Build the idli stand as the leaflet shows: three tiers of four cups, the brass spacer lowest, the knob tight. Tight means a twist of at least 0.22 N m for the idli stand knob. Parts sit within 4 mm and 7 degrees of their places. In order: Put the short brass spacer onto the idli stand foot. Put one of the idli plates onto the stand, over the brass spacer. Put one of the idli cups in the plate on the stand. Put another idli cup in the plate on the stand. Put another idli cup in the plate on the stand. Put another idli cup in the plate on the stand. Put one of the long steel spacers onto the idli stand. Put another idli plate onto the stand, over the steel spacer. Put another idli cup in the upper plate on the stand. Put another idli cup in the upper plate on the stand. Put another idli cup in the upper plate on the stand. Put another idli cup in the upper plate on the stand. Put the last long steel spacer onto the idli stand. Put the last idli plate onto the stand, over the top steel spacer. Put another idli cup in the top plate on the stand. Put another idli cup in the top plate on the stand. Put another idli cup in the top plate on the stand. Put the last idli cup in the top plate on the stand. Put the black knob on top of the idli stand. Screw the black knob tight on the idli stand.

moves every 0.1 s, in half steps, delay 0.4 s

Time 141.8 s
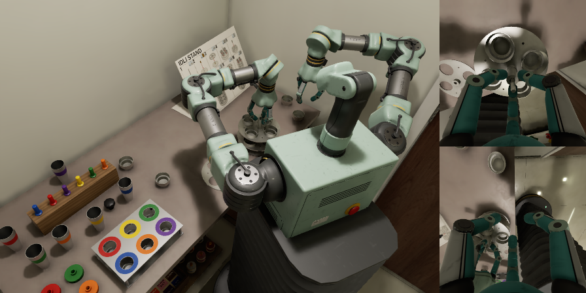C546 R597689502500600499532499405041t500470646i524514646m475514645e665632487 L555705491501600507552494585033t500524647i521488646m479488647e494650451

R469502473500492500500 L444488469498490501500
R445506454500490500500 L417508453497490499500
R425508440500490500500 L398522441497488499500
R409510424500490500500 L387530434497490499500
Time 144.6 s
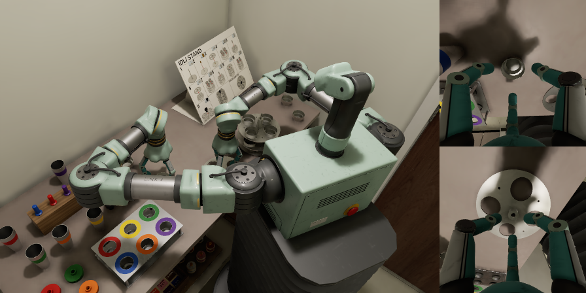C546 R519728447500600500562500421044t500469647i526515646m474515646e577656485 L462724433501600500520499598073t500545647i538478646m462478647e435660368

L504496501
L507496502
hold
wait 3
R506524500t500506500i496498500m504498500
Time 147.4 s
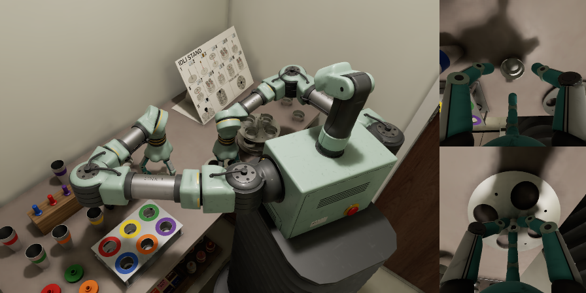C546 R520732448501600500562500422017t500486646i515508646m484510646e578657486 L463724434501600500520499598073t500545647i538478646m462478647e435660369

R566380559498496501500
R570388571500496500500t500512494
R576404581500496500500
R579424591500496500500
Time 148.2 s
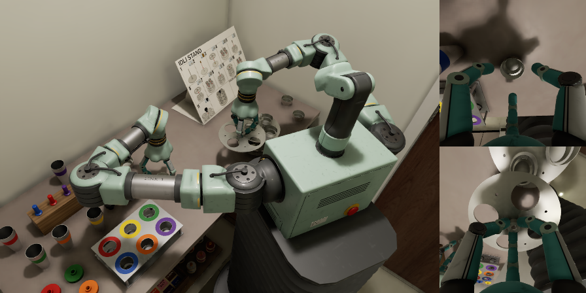C546 R537696465500600500565500424017t500486646i514509646m484510647e604631493 L463724434500600500520499598073t500545647i538478646m462478647e435660369

R526510537502496499500
hold
R506500506
hold
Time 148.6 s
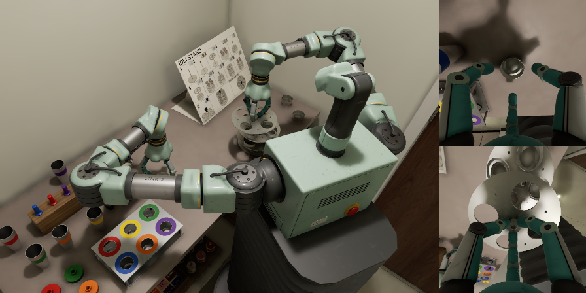C546 R548693481500600499567499426017t500486646i514509646m484510647e617630495 L463724434500600500520499598073t500545647i538478646m462478647e435660368

hold
hold
R510500511501500502500i485493492m517491490
R519500523
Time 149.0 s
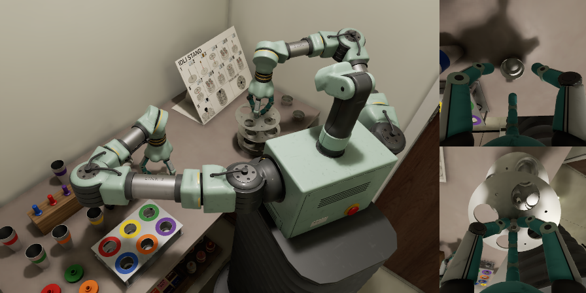C546 R550694483501600500568499427017t500486646i514509646m484510647e619631495 L463724434501600500520499598073t500545647i538478646m462478647e435660368

R524502532501498504500
R527504533501498504500
R523504530501498504500
R521504524
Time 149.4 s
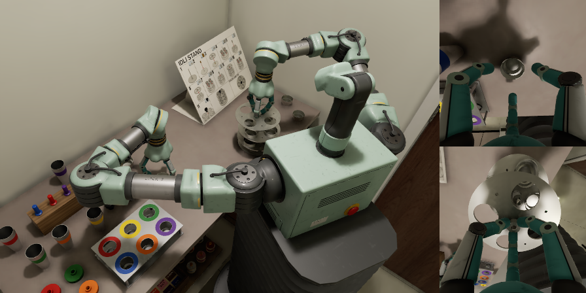C546 R551695485500600500568500427017t500487646i514509646m484510646e620631495 L463724434501600500520499598073t500545647i538478646m462478647e435660368

R515504518
R510506511501498502500
R506508504
R504510501
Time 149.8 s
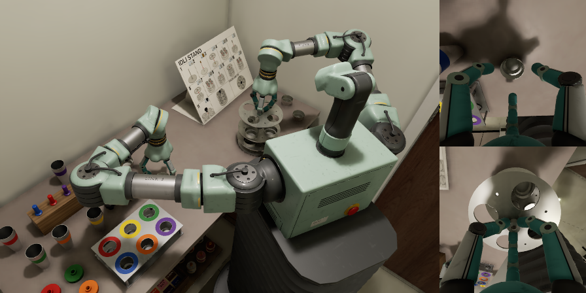C546 R554696490498600501569502428017t500487646i514509646m484510646e625632496 L463724434500600500520499598073t500545647i538478646m462478647e435660368

R504510499
R504510499
Rt500513493i485494492m516491491
R504502499
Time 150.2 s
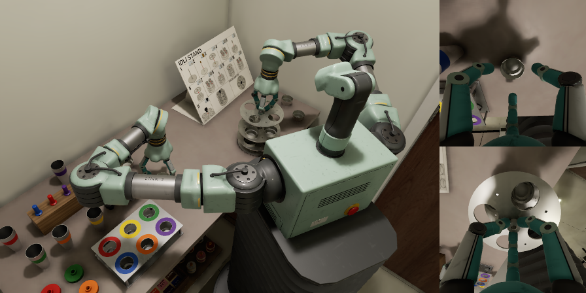C546 R555697491498600501570502428017t500487646i514509646m484510646e626633496 L463724434500600500520499598073t500545647i538478646m462478647e435660368

hold
hold
hold
R502506499
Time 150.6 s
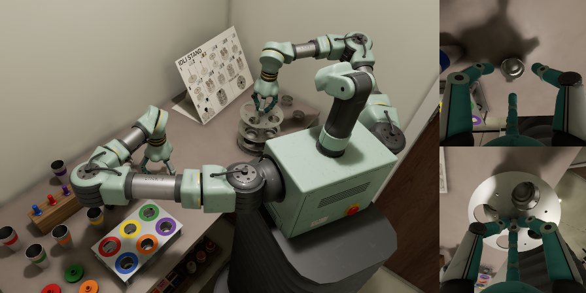C546 R555699491498600501570502428017t500487646i514510646m484510646e626634496 L463724434500600500520499598073t500545647i538478646m462478647e435660368

R502516499
R502526499
R503528497
R503522497
hold
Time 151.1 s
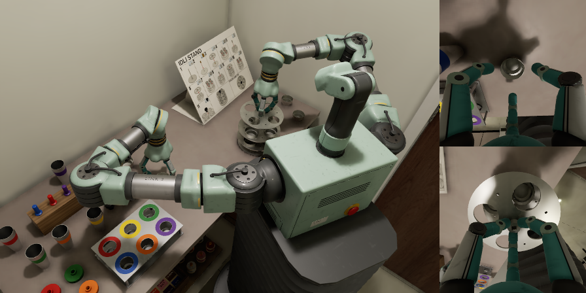C546 R555700492498600501569502428017t500487646i514510646m484510646e626635497 L463724434500600500520499598073t500545647i538478646m462478647e435660368

R504504499i486493493m517492491
hold
hold
hold
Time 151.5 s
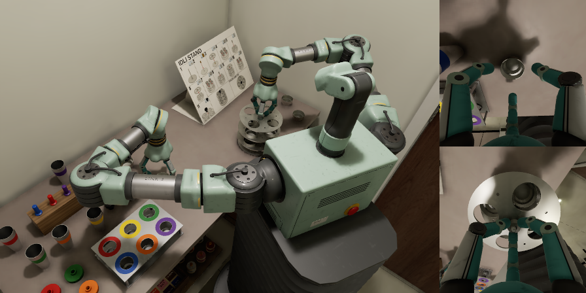C546 R555704491498600501570502428017t500487646i514510646m484510646e626637497 L463724434500600500520499598073t500545647i538478646m462478647e435660368

Rt500509495i489494494m513493493 L503530497t500496500i497502500m504502500
Rt500503498i496498498m505498498 L503560497498500501500t500495500i496503500m504503500
R502496499t500499500i501500500m499500500 L503568497t500495500m504503500
R502492499t500498500i502501500m498501500 L503554497t500495500i496502500m504503500
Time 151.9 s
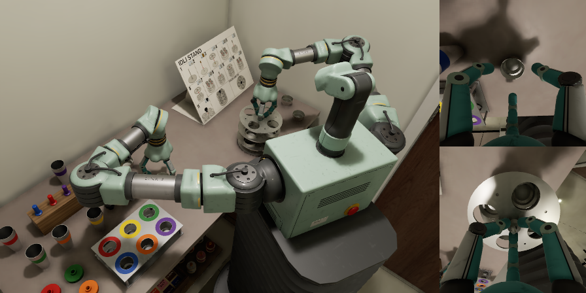C546 R555705491498600501570502428017t500487645i514510646m484511646e626638497 L463724434500600500520499598073t500545647i538478646m462478647e435660368

R502480499t500497500i503502500m497502500 Lt500495500i496502500m505502500
R504466499t500496500i503502500m497502500 L501512497t500495500i496502500m505502500
R504452499t500486501i510505500m490505500 Lt500495500i496502500m505502500
R507446502t500478501i517509500m484508500 Lt500495500i496502500m504503500
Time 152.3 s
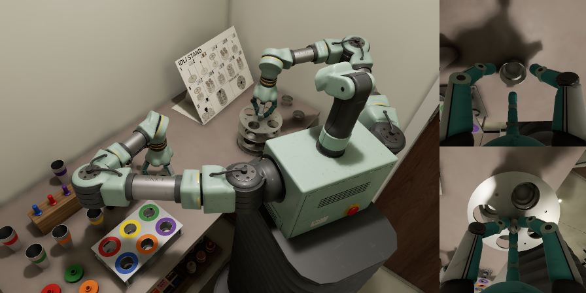C546 R555704492498600501570502428020t500486646i516510646m482511647e626638497 L463732433500600500520500598065t500540647i535480647m465480647e436664369

R521456512498502501500t500475501i520510500m481510500 Lt500495500i496502500m504503500
R539470524m487507500 Lt500499500i496502500m500501500
R562488544 Li496503500
R583500559499500498500 L504494499t500496499i497502499m504503499
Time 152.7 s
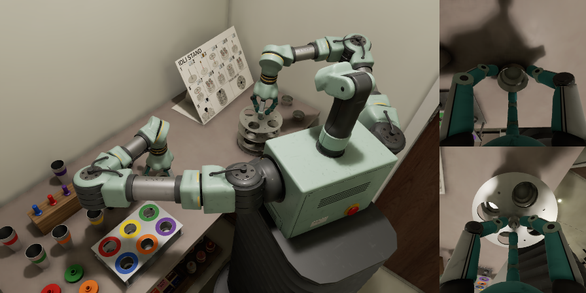C546 R555699492498600501569502428034t500477646i521513646m477515647e627634496 L463735433500600500520500598054t500534647i531482647m471483647e436665369

R600512571 L504480499t500492498i494504498m509505497
R608520576 L506464500t500490497i492505497m513507496
R611532577 L517448507i491505497
R608542576 L533438514500498500500m511507496
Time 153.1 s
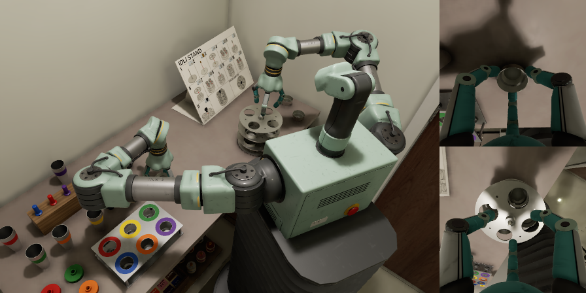C546 R561695496498600500569502428072t500456647i538522646m462523647e635632496 L463735433500600500520500598051t500533647i528484647m470483647e436665369

R605556573 L561436529
R602564572499502498500 L590436542500496500500
R599572569 L613440555
R597574569 L623442560500496500500
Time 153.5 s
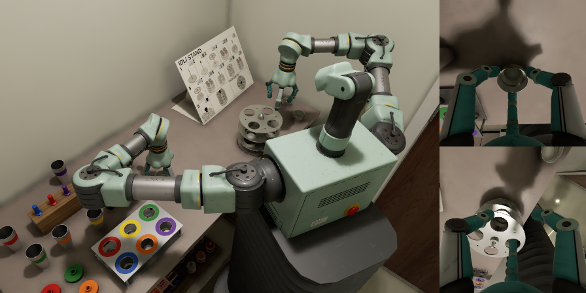C546 R577699508498600500569501428073t500456647i539522646m461523647e649636494 L464730434500600500520500598048t500531647i528484647m473483647e436663370

R589572564 L629444562m509508497
R577568555501500497500 L629444562500496500500
R557558541 L629442562
R537546527 L625440564
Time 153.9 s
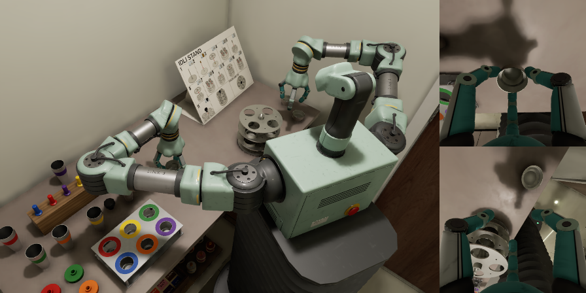C546 R593709520499600499569500427073t500456647i539522646m461523647e659642492 L477720441500600500519500598048t500531647i528484647m473483647e438660386

R519530512 L623438564500498500500
R508514504 L624438566500496500500
L624438566
L624442566502496499500
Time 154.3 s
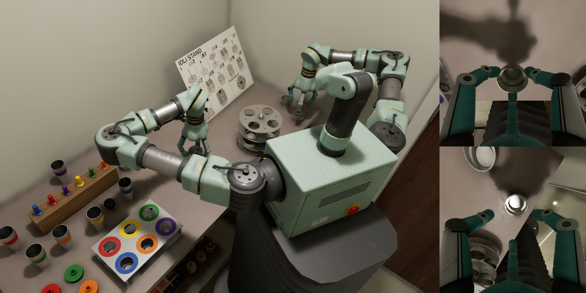C546 R605720529500600499569500427073t500456647i539522646m461523647e663648492 L498712451500600500517500599048t500531647i527484646m472484647e446657409

L626448567
L626456567502496499500
L622466567
L613476561
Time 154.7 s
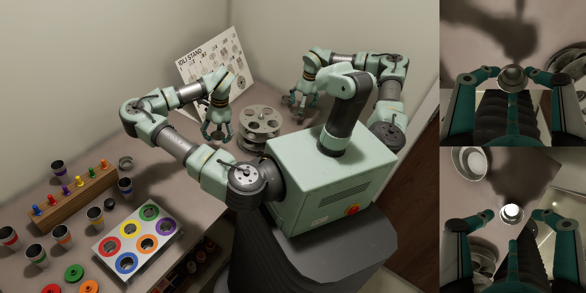C546 R606723531500600499568500427073t500456647i539522646m461523647e664649492 L517702463500600499515501599048t500531647i527484646m472484647e460651429

L590490549499496498500
L565500534
L536504517
hold
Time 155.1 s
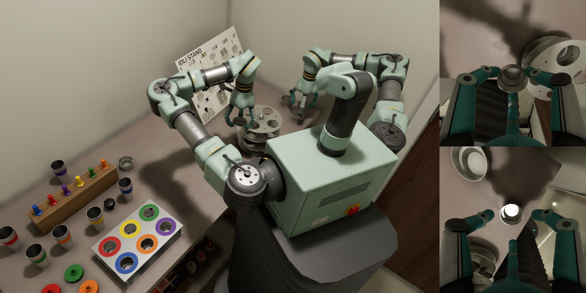C546 R606723531500600500569500427073t500456647i539522646m461523647e664649492 L537696474500600500513500599048t500531647i527484646m472484647e478646443

L504500501502500499500
hold
hold
hold
